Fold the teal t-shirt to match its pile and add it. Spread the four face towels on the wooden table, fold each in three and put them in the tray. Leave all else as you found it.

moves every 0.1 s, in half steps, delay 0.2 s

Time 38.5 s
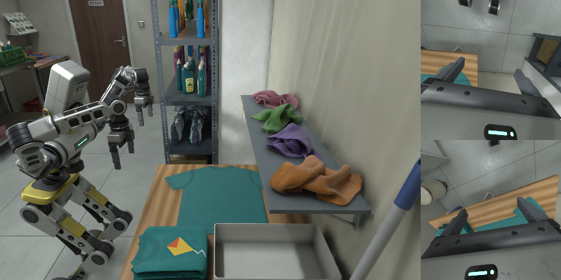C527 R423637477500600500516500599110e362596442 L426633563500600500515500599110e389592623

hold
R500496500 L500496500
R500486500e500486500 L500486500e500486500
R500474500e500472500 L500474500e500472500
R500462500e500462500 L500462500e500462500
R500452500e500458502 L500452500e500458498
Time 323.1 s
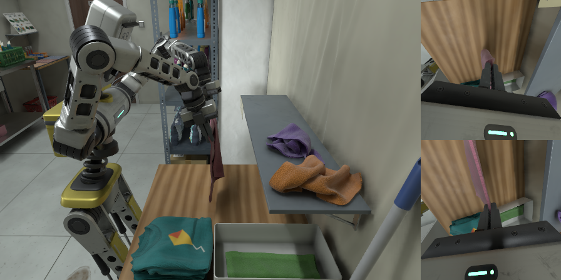C527 R505609460534594503594466497003e438527414 L506607511525595483590471469004e454550581

hold
hold
hold
hold
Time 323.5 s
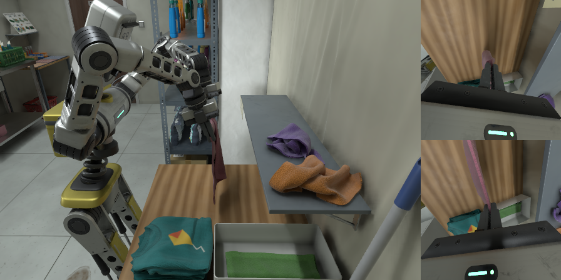C527 R506608459534594499594466498003e439527414 L506608510525595483592471472004e454550581

hold
hold
hold
hold
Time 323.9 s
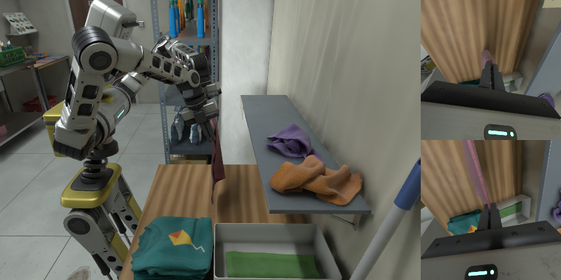C527 R506608459534594499594466498003e439527414 L506608510525595483591471472004e454550581

hold
hold
hold
hold
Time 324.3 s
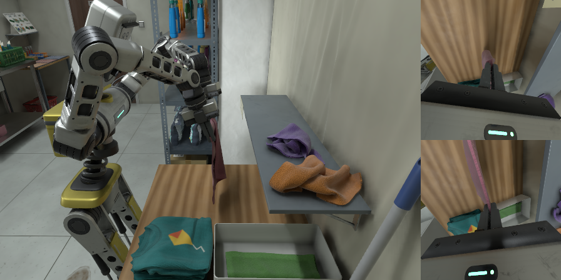C527 R505608459534594499594466498003e439527414 L506608510525595483591471472004e454550581

hold
hold
hold
hold
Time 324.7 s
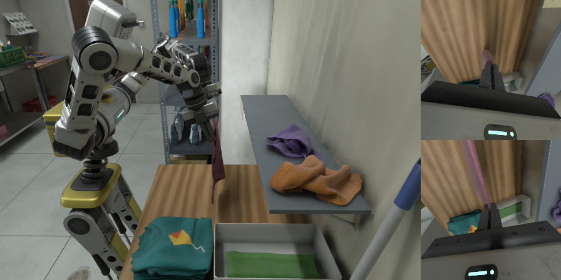C527 R506608459534594499594466498003e439527414 L506608510525595483591471472004e454550581

R510500499501500496500 L510502501501498496500
R521502497501500494500e513508496 L522502505503498492500
R531506496499500492500e522514489 L531506506504498488500
R537508497499500490500e526518489 L537508507504498486500
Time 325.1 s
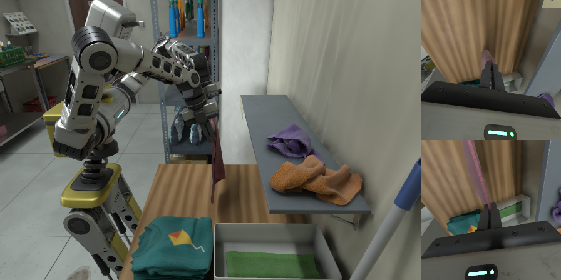C527 R506608459535594499594465498003e439527414 L507608510526595483591470472004e454550581

R541512497500500488500e527518491 L541512507506496485500
R541516497500500488500e527520491 L543516508506496483500
R541518495500500488500e527520493 L540520505506496483500
R539522495498500488500e527522493 L538524505504496482500
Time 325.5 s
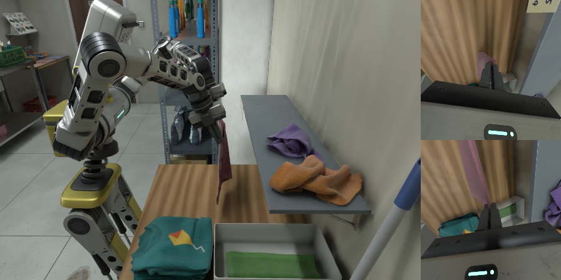C527 R514610459541591499591459498003e445531412 L515610511535593486588462472004e456550579

R535528496498500488500e529524494 L534528504502498484500
R531534496499500490500e531526494 L532534504502498486500
R525536497499500490500e529524494 L524538503502496488500
R515540496499500492500e525526491 L514540504501498490500
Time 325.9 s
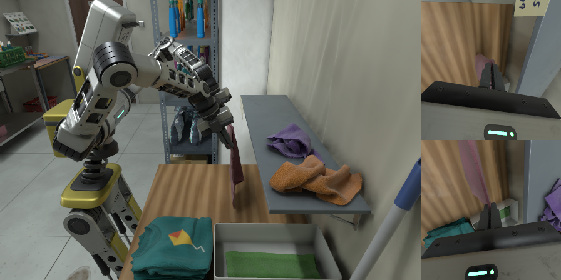C527 R522615459548587499587452499003e451536411 L523615512546588489584453472004e458551577

R499542496e524526489 L499542504501498496500e515526508
R488542496e520526484 L489544505e515530510
R484542498e520528484 L485544504502498502500e513530512
R480542497e518530482 L479542503501500504500e510532513
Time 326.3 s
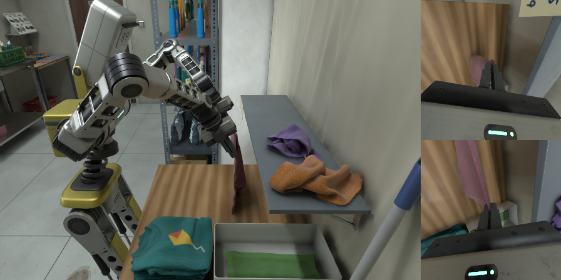C527 R525622458553585499585447499003e457542409 L526622512551585489581448473004e462554576

R476538497e517530480 L477538505501500504500e507526511
R474534497e515530480 L473534505501498504500e505518509
R470532496e515530480 L471532504501498504500e505522511
R468530496e515530480 L467532504501500504500e504528515
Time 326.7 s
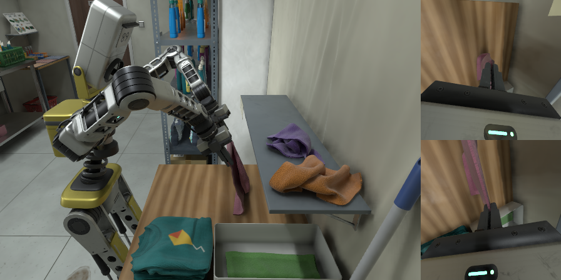C527 R521631459553585499585447499003e461548405 L522631512549586489582450473004e464561578

R466530498e513530481 L465532504501500504500e502526514
R464530497e510526487 L463530505501498504500e502526514
R462530497e512526487 L463530505501498504500e502530516
R462528497e512530487 L463530505501498504500
